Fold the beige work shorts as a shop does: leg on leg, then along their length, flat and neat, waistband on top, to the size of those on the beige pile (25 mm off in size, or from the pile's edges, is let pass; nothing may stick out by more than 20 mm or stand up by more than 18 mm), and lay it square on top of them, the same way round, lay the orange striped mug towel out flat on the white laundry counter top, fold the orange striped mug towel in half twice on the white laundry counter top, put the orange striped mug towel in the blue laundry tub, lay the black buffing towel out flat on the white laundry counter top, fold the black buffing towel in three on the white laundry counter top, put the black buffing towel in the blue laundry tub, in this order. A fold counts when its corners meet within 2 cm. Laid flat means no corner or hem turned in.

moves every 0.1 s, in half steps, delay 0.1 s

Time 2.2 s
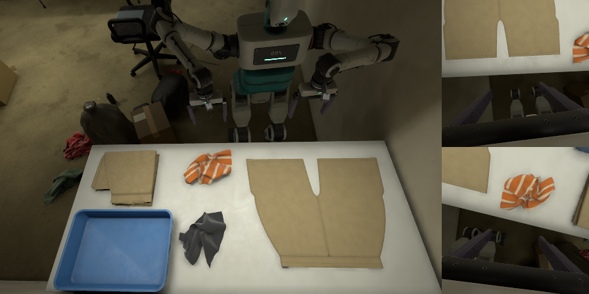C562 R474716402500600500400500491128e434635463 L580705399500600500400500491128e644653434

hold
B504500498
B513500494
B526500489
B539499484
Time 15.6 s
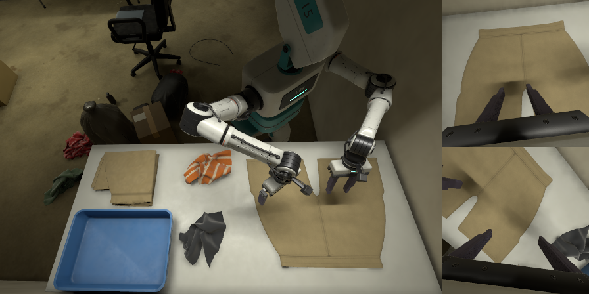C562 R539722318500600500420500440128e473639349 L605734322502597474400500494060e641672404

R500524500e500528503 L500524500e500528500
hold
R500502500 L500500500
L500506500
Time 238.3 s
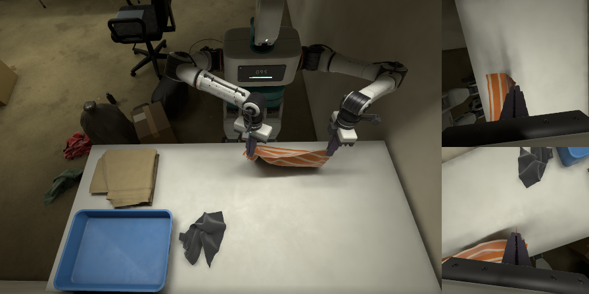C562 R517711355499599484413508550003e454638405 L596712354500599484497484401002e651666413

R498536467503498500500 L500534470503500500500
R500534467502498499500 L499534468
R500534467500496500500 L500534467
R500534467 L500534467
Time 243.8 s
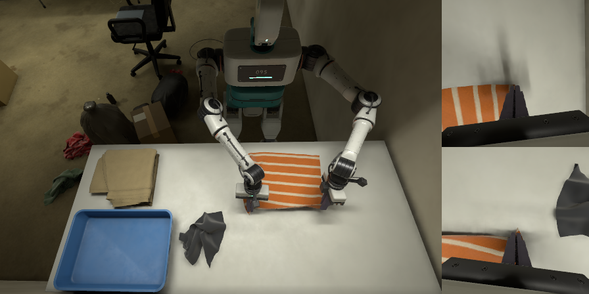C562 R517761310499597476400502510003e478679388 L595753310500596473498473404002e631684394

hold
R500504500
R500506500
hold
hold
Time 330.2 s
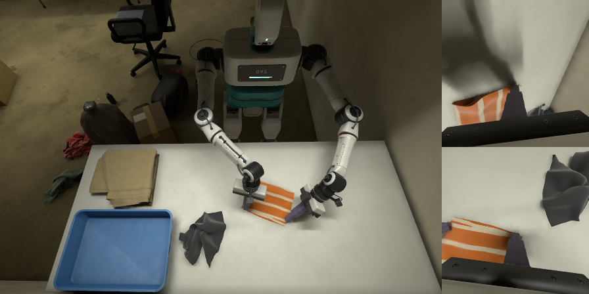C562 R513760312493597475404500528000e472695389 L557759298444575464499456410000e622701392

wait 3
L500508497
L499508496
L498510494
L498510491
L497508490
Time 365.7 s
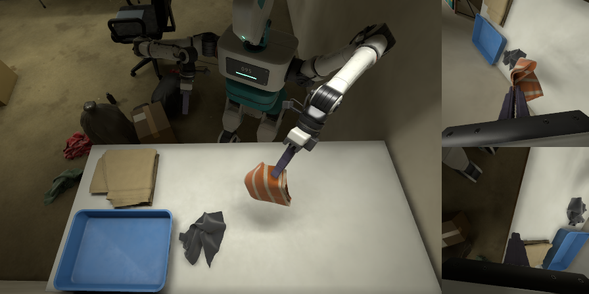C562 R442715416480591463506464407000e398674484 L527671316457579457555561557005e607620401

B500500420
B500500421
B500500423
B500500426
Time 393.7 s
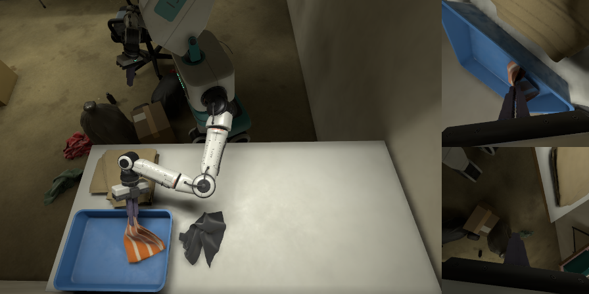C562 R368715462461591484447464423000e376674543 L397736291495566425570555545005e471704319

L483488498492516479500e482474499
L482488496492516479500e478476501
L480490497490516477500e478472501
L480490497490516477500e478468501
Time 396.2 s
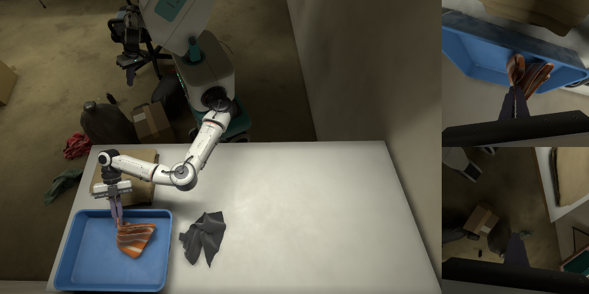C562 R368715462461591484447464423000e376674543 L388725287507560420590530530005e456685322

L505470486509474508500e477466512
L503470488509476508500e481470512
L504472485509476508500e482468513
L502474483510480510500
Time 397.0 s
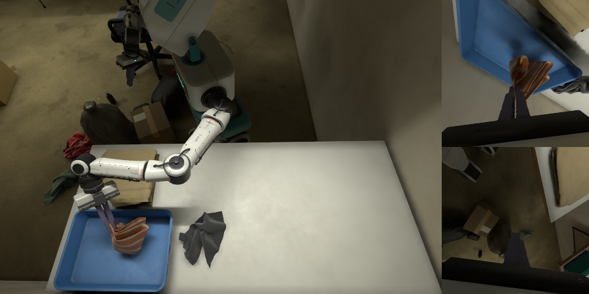C562 R368715462461591484447464423000e376674543 L389712280513575435573537557005e453673324

L502472483515504524500
L504472482515504524500
L506474481515504524500
L506476478515504524500
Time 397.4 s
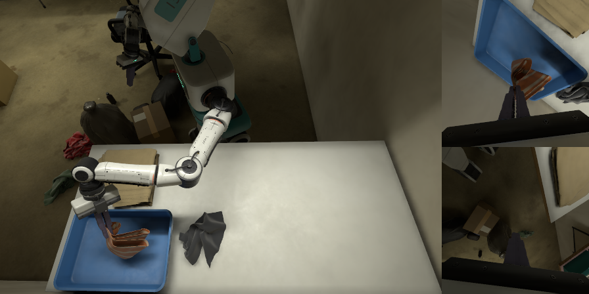C562 R368715462461591484447464423000e376674543 L389707277499582443569542559005e462672320

L505478476515504524500
L505480476514504525500
L504482475512506523500
L504486472512504523500
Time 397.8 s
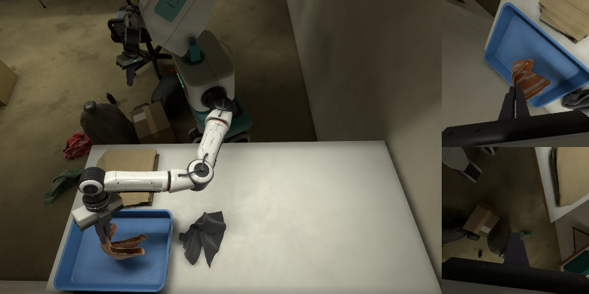C562 R368715462461591484447464423000e376674543 L390701271479587454562548562005e471672318

L503492468510500520500
L502496463506494515500
L502500456503486510500
L505500446496480505500
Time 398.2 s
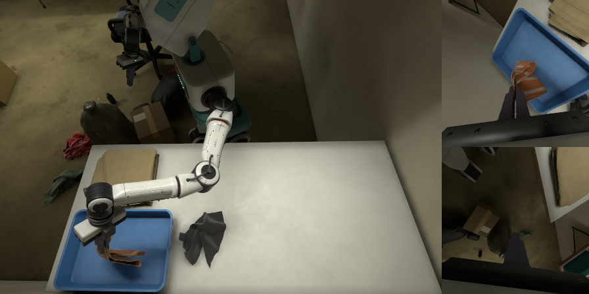C562 R368715462461591484447464423000e376674543 L391700263469586460554551567005e476673316

L505500439495478504500
L503500438495478504500
L503502448494482502500
L502502463496488501500
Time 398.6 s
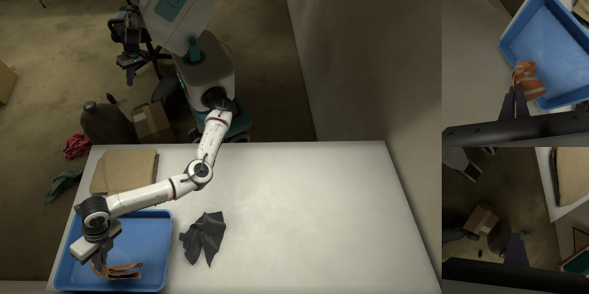C562 R368715462461591484447464423000e376674543 L392700250473585454542553573005e470672318

L502500479
hold
hold
L500500500500498500500
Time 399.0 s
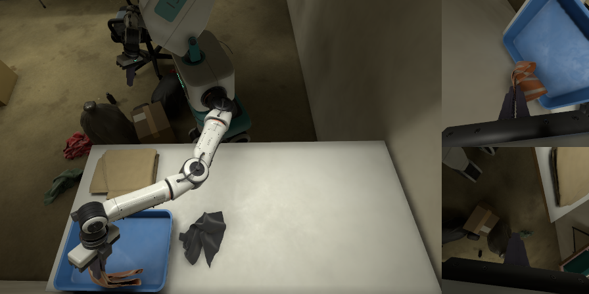C562 R368715462461591484447464423000e376674543 L392700247475584452539555574005e467672319

hold
hold
hold
hold
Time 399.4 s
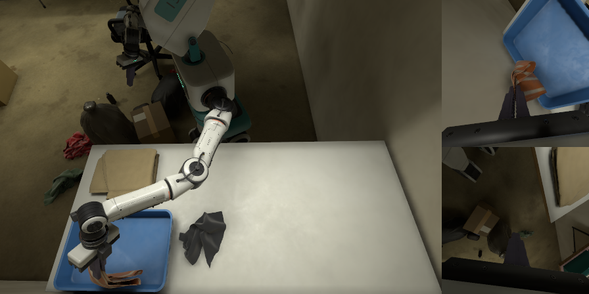C562 R368715462461591484447464423000e376674543 L392701247475584452539554574005e467672319

hold
hold
hold
hold
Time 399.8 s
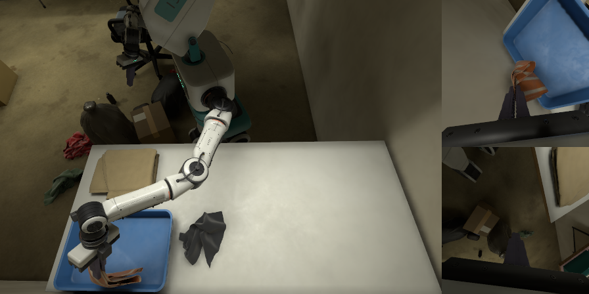C562 R368715462461591484447464423000e376674543 L392700247475584452539554574005e467672319

hold
hold
hold
hold
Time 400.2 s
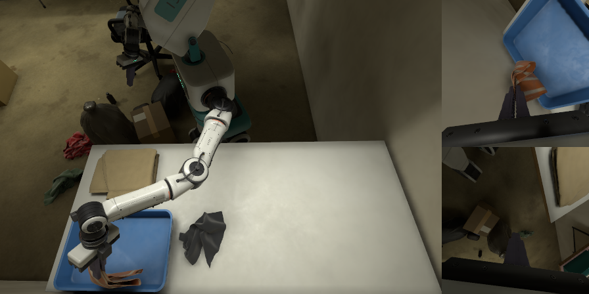C562 R368715462461591484447464423000e376674543 L392700247475584452539554574005e467672319

hold
hold
hold
hold
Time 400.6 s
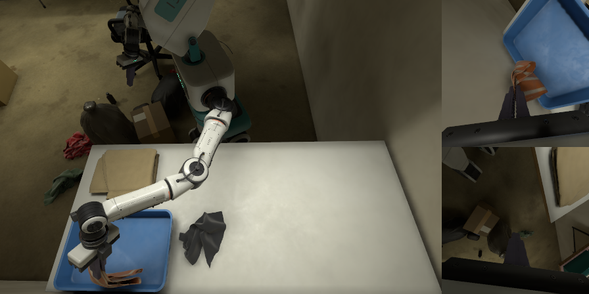C562 R368715462461591484447464423000e376674543 L392700247475584452539554574005e467672319

hold
hold
hold
hold
L498508497498498501500
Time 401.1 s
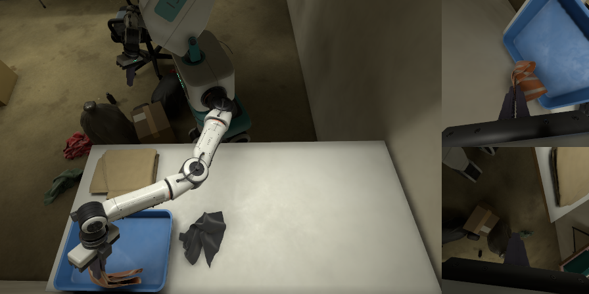C562 R368715462461591484447464423000e376674543 L392700247475584452539554574005e467672319

L497518492
L498530491500496500500
L501538494
L504540502506500498500
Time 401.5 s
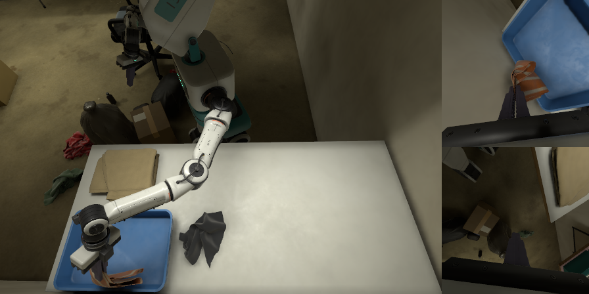C562 R368715462461591484447464423000e376674543 L392705245476584451537555575005e467673319

L511542512510504497500
L514540519512506496500
L518538521512508493500
L519536528512508493500
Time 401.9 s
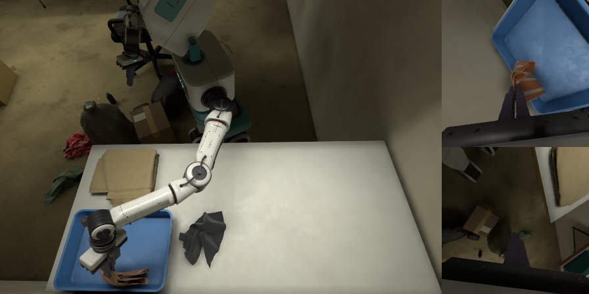C562 R368715462461591484447464423000e376674543 L394714248477588457541548577005e469677317

L519534536512508493500
L520530537514510492500
L522528536514510492500
L518524527514506495500
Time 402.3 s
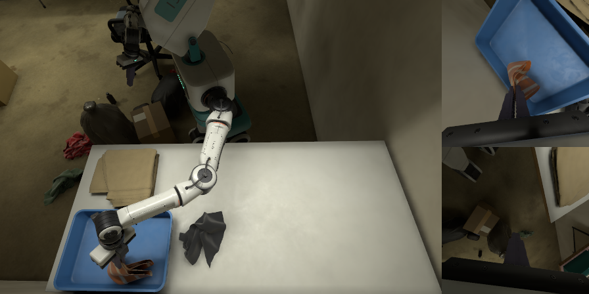C562 R368715462461591484447464423000e376674543 L399722255479592467550539578005e473679316

L515520516512502499500
L512516509511496504500
L508512504510490510500
L506508501511488512500
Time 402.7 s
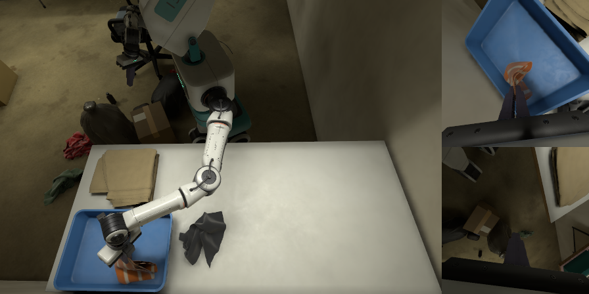C562 R368715462461591484447464423000e376674543 L402726259478594475549533581005e477681316

L506508501510488513500
L504508502510488513500
L503506500510488513500
L504508499510488513500
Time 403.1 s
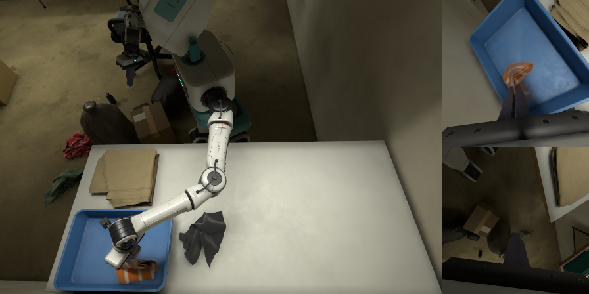C562 R368715462461591484447464423000e376674543 L403728259471594480538531587005e481682315

L507512500510488513500
L509518498510490510500
L510522493509492506500
L508522491507496502500
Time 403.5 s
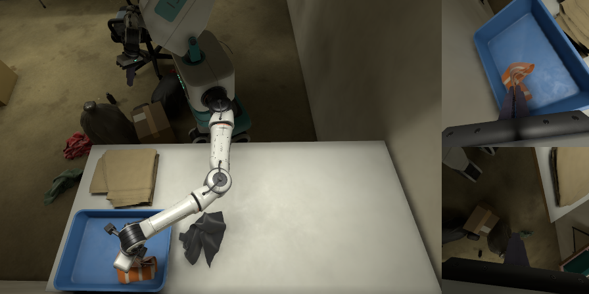C562 R368715462461591484447464423000e376674543 L404731258465592484528527592005e485684315

L508520491504500499500
L505512494
hold
hold
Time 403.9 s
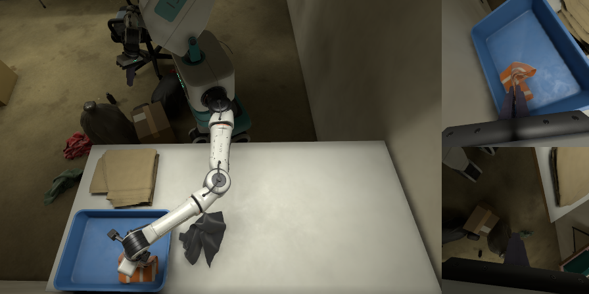C562 R368715462461591484447464423000e376674543 L406734257465593486528524593005e485685315

hold
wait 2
L500490500498498501500
L499478498
L497468500496500501500
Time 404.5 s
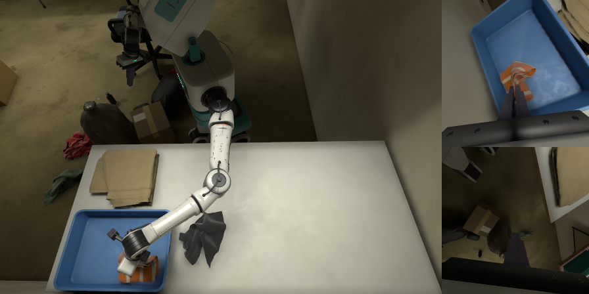C562 R368715462461591484447464423000e376674543 L406734257465593486528524593005e485685315

L496464501494500502500
L497464500494500502500
L498466501494500502500
L498470511492500503500
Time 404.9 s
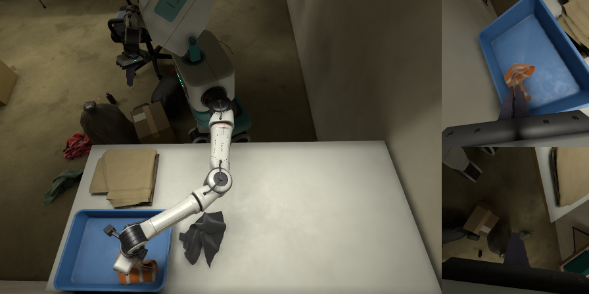C562 R368715462461591484447464423000e376674543 L405726257464592482527529592005e486683315

L498474521491500502500
L499484528490500503500
L501496532491500504500
L503502528492500503500
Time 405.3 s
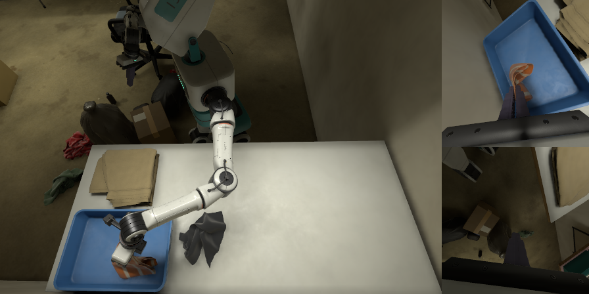C562 R368715462461591484447464423000e376674543 L405721261462589475527536589005e491683315

L501502522496500501500
L500500513498500501500
hold
hold
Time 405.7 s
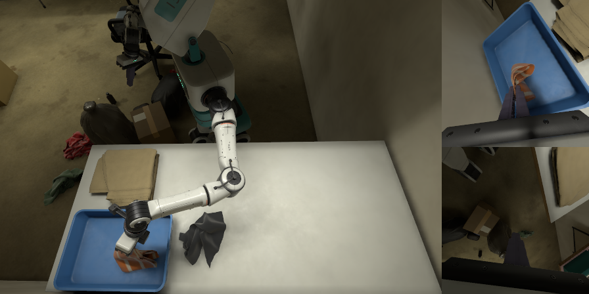C562 R368715462461591484447464423000e376674543 L405721265461587471526541588005e497683315

hold
hold
hold
hold
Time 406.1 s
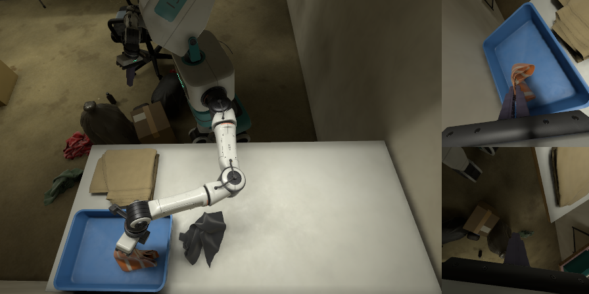C562 R368715462461591484447464423000e376674543 L405721265461587471526540588005e497683315

hold
hold
hold
Re500498500 Le497508500
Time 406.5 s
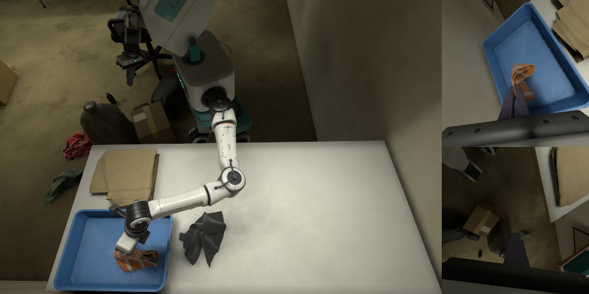C562 R368715462461591484447464423000e376674543 L405721265461587471526540588005e497683315

Le494516502
Le494518502
Le493520500
Le491522502
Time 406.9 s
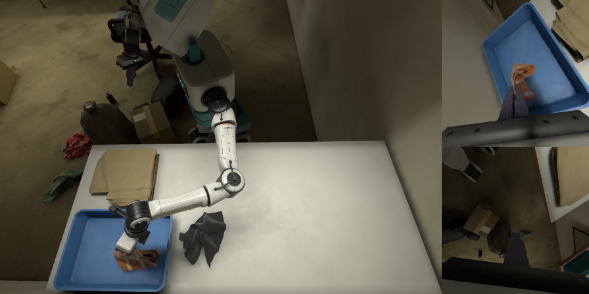C562 R368715462461591484447464423000e376674543 L405721265461587471526540588005e496686315

Le491524502
Le488524501
Le486526501
Le484528502
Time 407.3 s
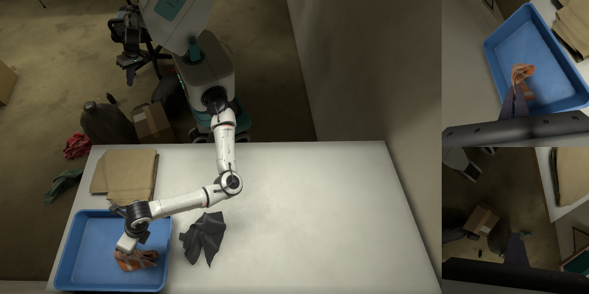C562 R368715462461591484447464423000e376674543 L405721265461587472526540588005e494691315

Le482530503
Le478530504
L499500498e475534506
Le469538508
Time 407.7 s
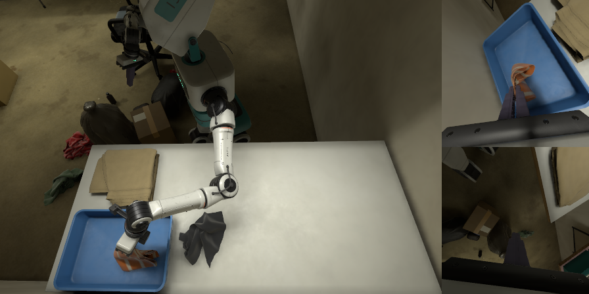C562 R368715462461591484447464423000e376674543 L405721265461587472526540588005e490698316

L499498498497500500500e469534508
L496490498495500496500e471514504
L492478496494502492500
L486466488492506489500
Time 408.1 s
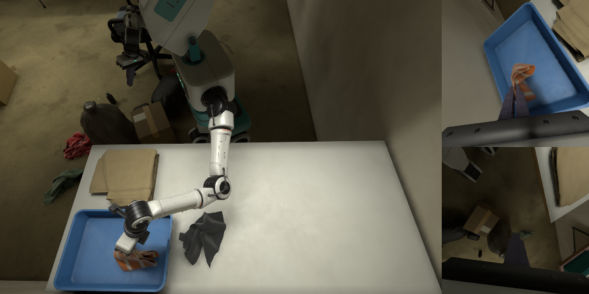C562 R368715462461591484447464423000e376674543 L405720265461587470527541587005e484704317

L480458480489508486500
L478458477486510485500
L478460474486510485500
L479466468486508485500
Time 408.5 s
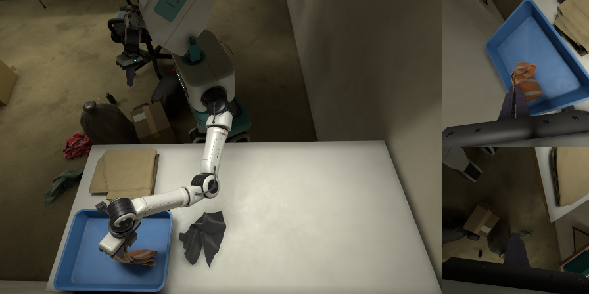C562 R368715462461591484447464423000e376674543 L401712261469589466537544582005e472697317

L479470466485506486500e465452504
L477474460485500494500
L476476451487492502500
L476488451486488505500
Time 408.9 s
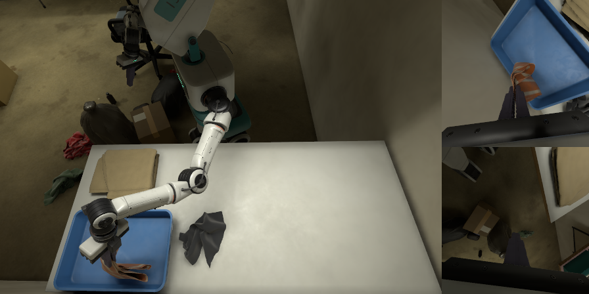C562 R368715462461591484447464423000e376674543 L396705254476588459544548576005e463687319

L481500454488488507500
L488524471495494504500
L497546490502500499500
L509554508508506497500
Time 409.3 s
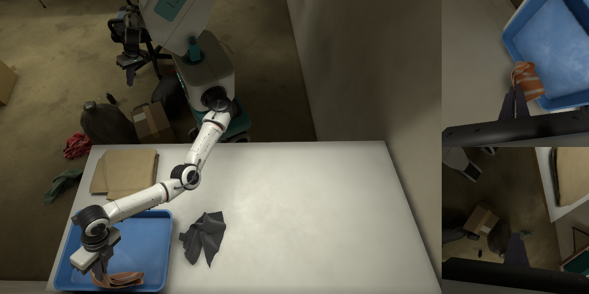C562 R368715462461591484447464423000e376674543 L392705245476585452537553576005e458684321

L517552522514508495500e515530496
L522548533515510494500
L523546540516512491500
L527540542516512491500
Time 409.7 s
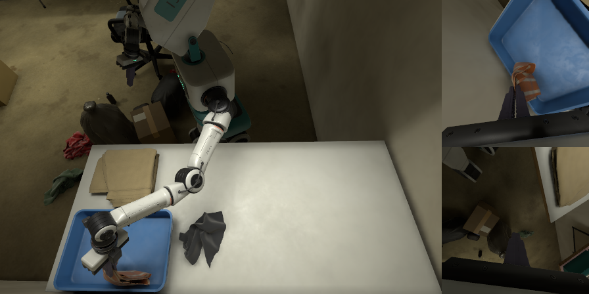C562 R368715462461591484447464423000e376674543 L395717249477589460544546578005e462690320

L527534542516510491500
L522528536513504498500
L518522527511498504500
L514518519510492510500
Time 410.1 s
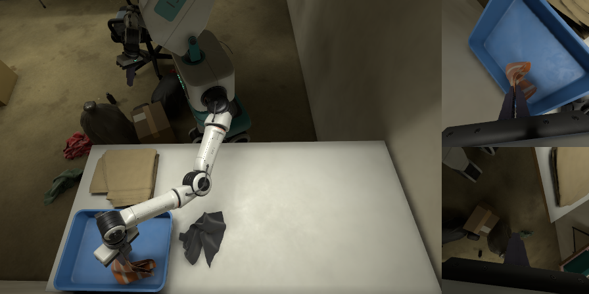C562 R368715462461591484447464423000e376674543 L401725258480593471551536579005e468695318

L511514514509488516500
L510512513508488517500
L510510513508488517500
L507512512508488517500
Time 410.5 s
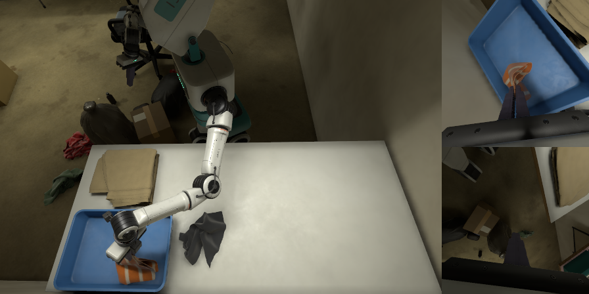C562 R368715462461591484447464423000e376674543 L403728261472593475541535584005e476700317

L508514514506488515500
L510518517502490513500
L511522522498492511500
L512528529492496509500
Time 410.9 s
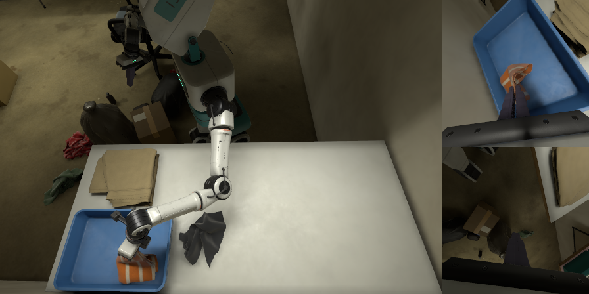C562 R368715462461591484447464423000e376674543 L405731265464590475529536589005e486705318

L512534533486500505500e567516510
L512538536484500505500
L510540537484500505500
L509538536484500505500
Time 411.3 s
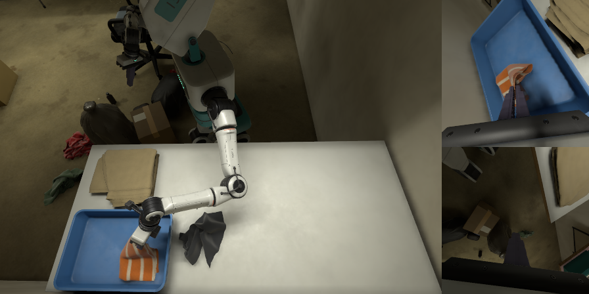C562 R368715462461591484447464423000e376674543 L408738271459585465525547585005e501708319

L505536534485500504500
L505530526488500504500
L504522519492500503500
L504518515496500501500
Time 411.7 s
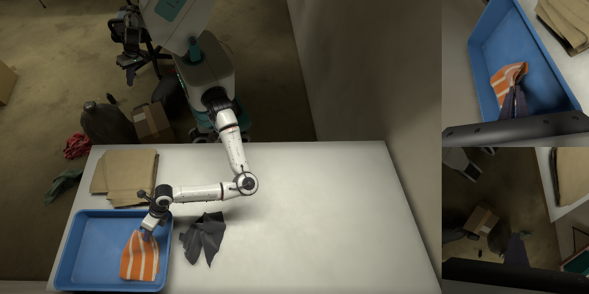C562 R368715462461591484447464423000e376674543 L410746279456578456523557579005e511709322

L501514512498500501500
L501514512498498504500
L502518516
L503522518500498503500
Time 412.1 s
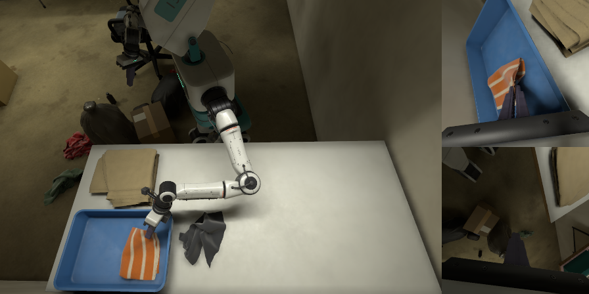C562 R368715462461591484447464423000e376674543 L410749281455577454522559578005e513712324

L503522518502498503500
L502522519508498504500
L502520519512498503500
L501518514510498503500
